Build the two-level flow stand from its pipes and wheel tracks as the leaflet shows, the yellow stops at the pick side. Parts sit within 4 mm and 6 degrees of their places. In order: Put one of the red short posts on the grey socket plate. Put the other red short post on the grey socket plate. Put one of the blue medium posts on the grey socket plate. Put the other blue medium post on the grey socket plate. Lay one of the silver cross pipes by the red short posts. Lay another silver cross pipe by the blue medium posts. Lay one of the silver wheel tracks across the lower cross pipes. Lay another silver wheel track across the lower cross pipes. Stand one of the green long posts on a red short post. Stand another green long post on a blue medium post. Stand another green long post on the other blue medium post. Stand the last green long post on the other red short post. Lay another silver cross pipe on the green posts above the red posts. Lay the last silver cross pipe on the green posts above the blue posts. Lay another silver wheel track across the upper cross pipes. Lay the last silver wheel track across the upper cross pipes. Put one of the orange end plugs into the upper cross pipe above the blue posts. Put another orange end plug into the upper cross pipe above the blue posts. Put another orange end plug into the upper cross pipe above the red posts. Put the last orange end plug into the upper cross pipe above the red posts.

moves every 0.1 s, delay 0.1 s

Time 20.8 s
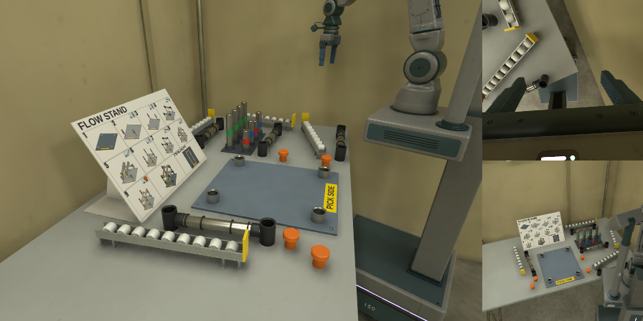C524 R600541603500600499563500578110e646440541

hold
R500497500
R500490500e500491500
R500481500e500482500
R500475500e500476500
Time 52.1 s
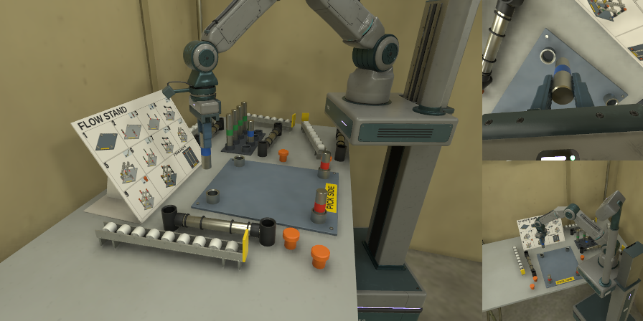C524 R475577434500600501456499590027e538469469

R505518489
R502508496
hold
hold
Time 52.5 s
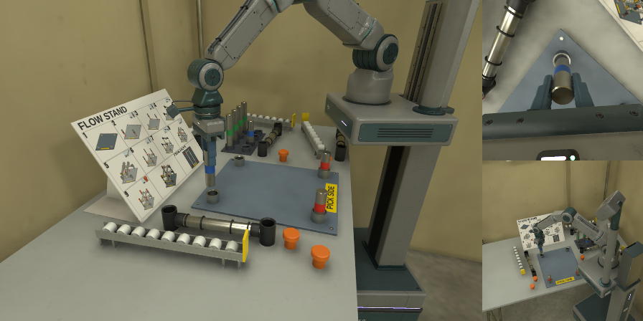C524 R477584430500600500455500589027e537472467

hold
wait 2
R502506501500499500500
R503513501
R503518501
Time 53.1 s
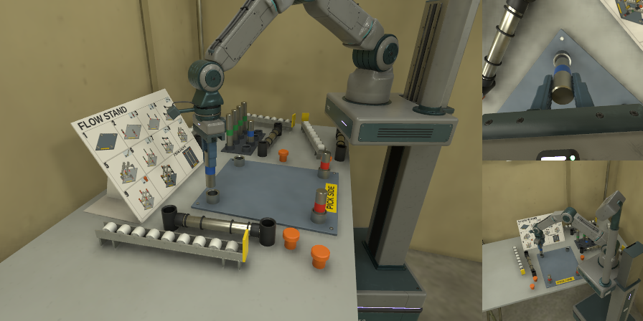C524 R478586430500600500454500589027e536473467

R501519500
R501521500
R500521500
R500518501501500500500
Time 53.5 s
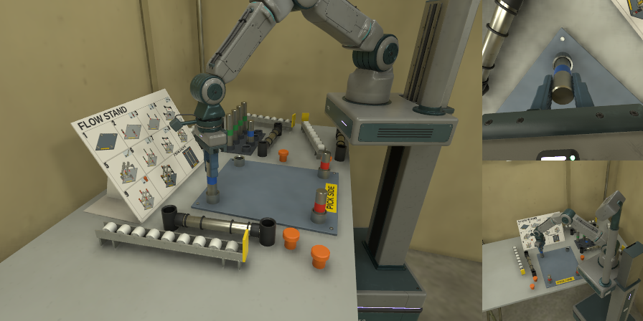C524 R478594430500600500454501589027e534478466

R500513500
R500506500
hold
hold
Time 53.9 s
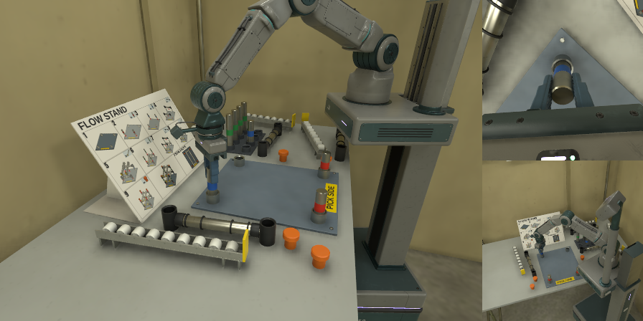C524 R478597430501600500454500589027e534480465

R500504501500500500523
hold
hold
hold
R500495500
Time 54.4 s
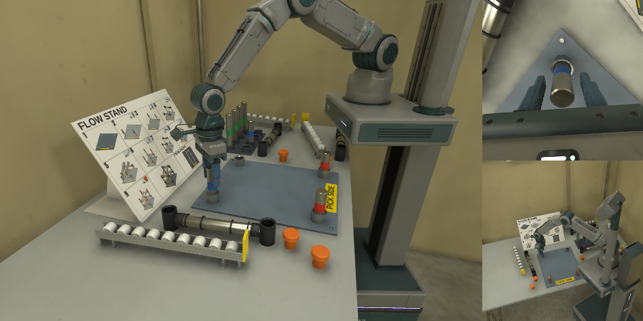C524 R478598430501600500454500589050e534481465

R500489500
R500479500
R500468500
R501462506500501500500
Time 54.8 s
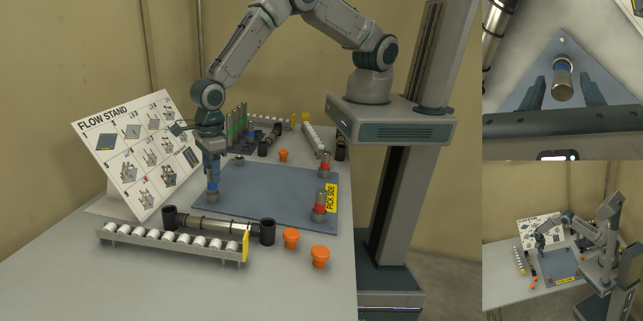C524 R478593430500600500454500589050e535476466

R505464516500503500500
R509471532500507500500
R513479548500510500500
R515487560500513499500
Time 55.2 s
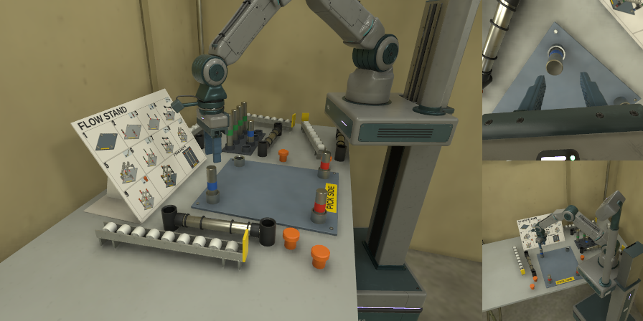C524 R480579438500600500459500591050e541463473

R517494565500514499500
R517499566500514500500
R517502566500513500500
R517502567500513500500
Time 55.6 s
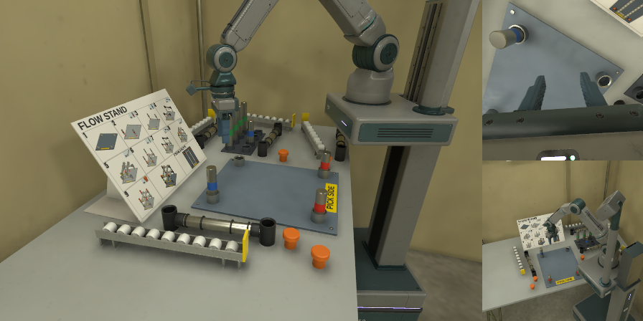C524 R487577464500600500477500597050e544453486

R517503567500513500500
R518504566500514500500
R518504566501514499500
R518503567501514499500
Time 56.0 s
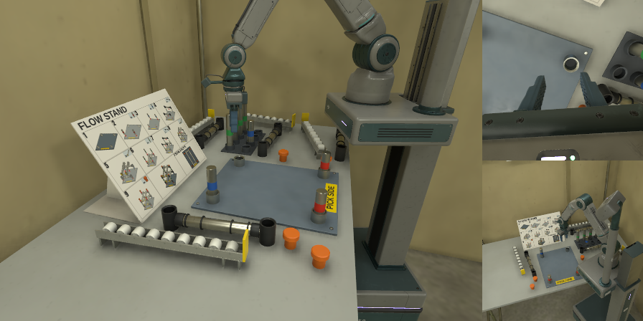C524 R495578490500600500496500600050e547448499

R517503567500513500500
R518503567500513500500
R517503566500513500500
R516504561501513500500
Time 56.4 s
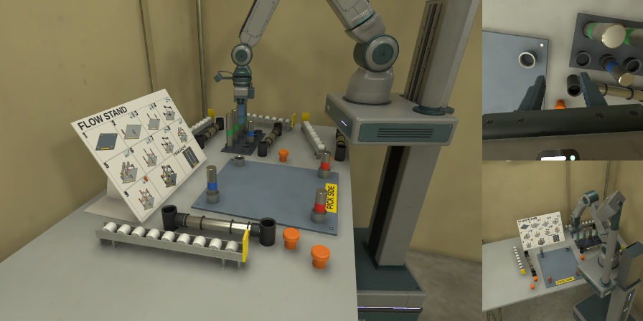C524 R502580517500600500514500599050e549446512

R514503554500512500500
R512503542500509500500
R508501529500506500500
R504501515
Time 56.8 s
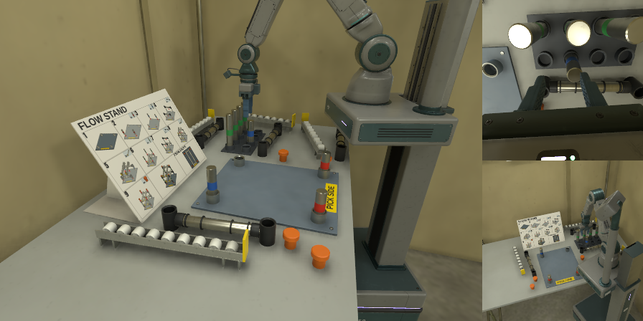C524 R507581537500600499529501596050e550446522

hold
R500500501
hold
hold
R502504499
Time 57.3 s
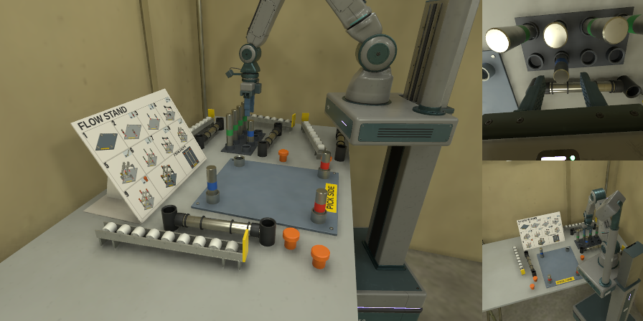C524 R508581539500600500530500595050e550446523

R504509498
R504519497500500499500
R503527498
R501531498
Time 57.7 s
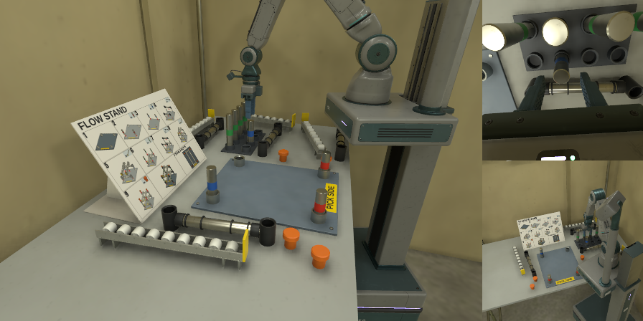C524 R509586538501600500530500595050e546450524

R501529500
R500521500
R500514500
R500506500
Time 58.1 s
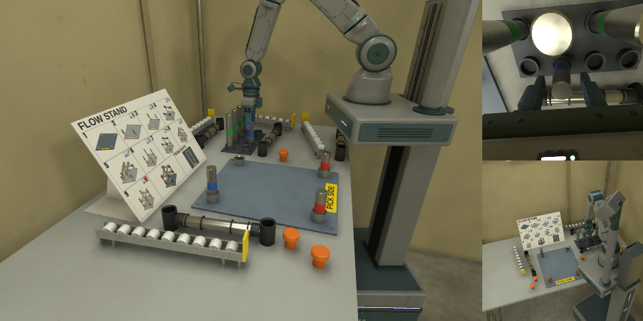C524 R509596538501600500530500595050e540456526

hold
R500500500
R500500500500500500460
R500500500500500500460
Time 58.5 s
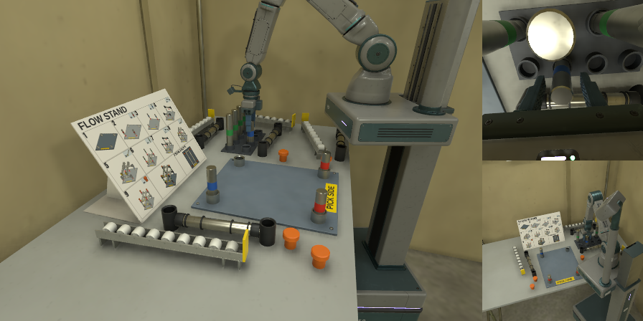C524 R509597538501600500530500595039e540457526

R500500500500500500461
hold
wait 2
R500494500
R500486500
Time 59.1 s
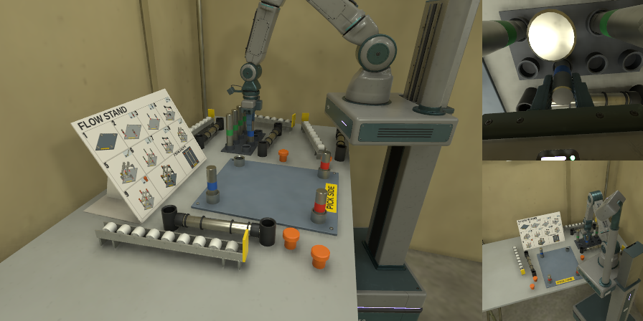C524 R509597538501600500530500595027e540457526

R500475497
R498469491500499500500
R493470476500496500500
R489477460500494500500
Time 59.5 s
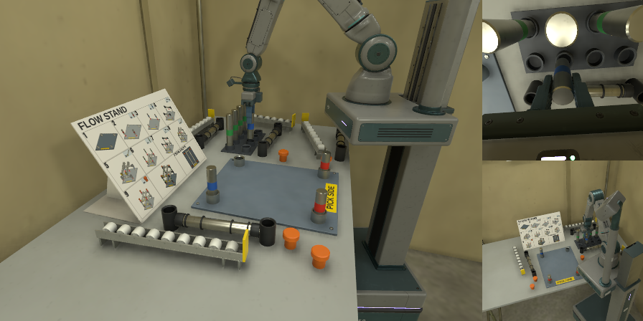C524 R508586534500600500528500596027e546449521

R486486446500492500500
R484493438500491500500
R483498436500490500500
R482501437500490501500
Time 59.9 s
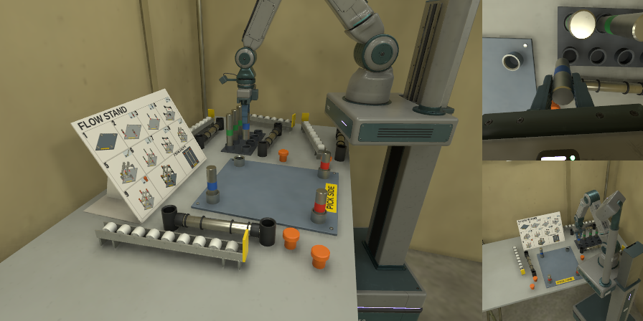C524 R502582511501600500516500599027e546448507

R485503443500491501500
R488503452499493500500
R491502466499495500500
R494501479
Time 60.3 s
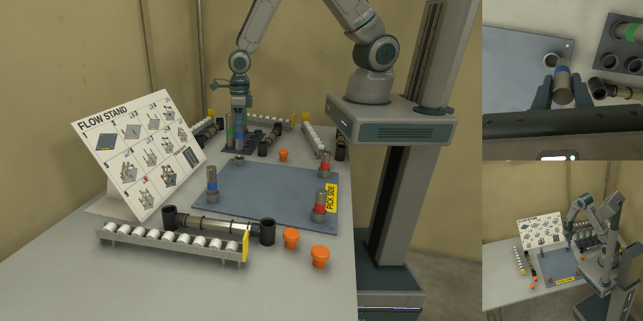C524 R497584492500600500506500600027e544451496

R498500490
R500500497500499500500
hold
hold
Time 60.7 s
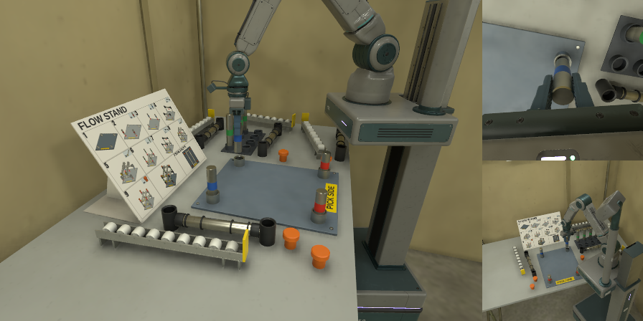C524 R496584489500600500504500600027e544451495

hold
R502505500
R504512500500501500500
R504518500
R502519500
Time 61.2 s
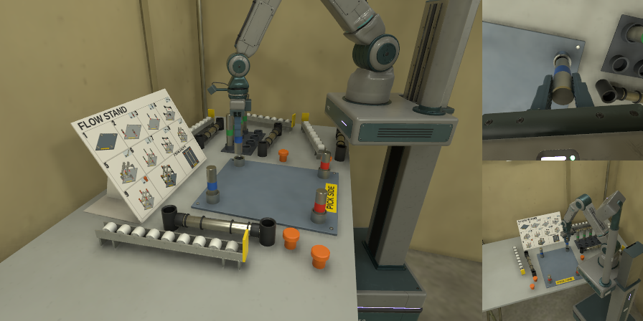C524 R497587489500600500505500600027e542453494

R501520500
R500521500
R500519501
R500513500
